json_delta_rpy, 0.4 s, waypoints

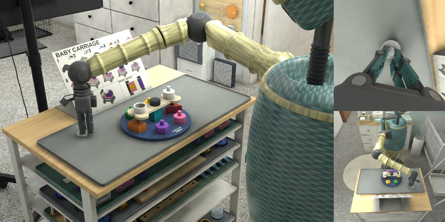R 863 -115 39, 0 0 -100, 49 -87 0, 17. Base. Camera -17 1059 871, 37 -80 -47, -91 -41 -2

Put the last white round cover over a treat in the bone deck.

{"arm": {"position": {"x": 0.4, "y": 0.9, "z": 5.7}, "rotation": {"roll": 0.1, "pitch": 0.0, "yaw": 0.0}, "grip": 0.00}}
